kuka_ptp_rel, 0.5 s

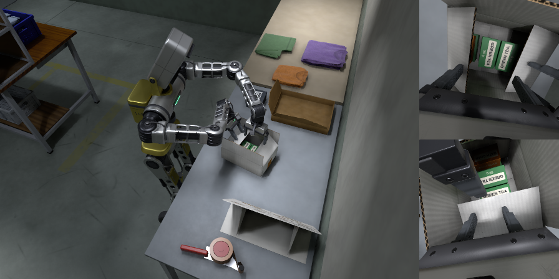R joints 82 -11 -106 86 57 -91 122, 414 95 128, 48 -18 -86, -35 -94 0, 56. L joints 90 18 -101 75 92 -79 -52, 511 63 161, 1 -1 -100, -94 34 -1, 110. Torso joints 472. Base. Camera 582 -974 1411, -19 60 -77, 96 26 -4

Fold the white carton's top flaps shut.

R: PTP_REL {A1 2.22, A2 0.55, A3 0.04, A4 4.97, A5 0.55, A6 -1.08, A7 0.02}
R: GRIP(52.8)
L: PTP_REL {A1 -3.01, A2 -0.14, A3 -4.63, A4 3.11, A5 -4.54, A6 4.18, A7 4.25}
L: GRIP(109.8)
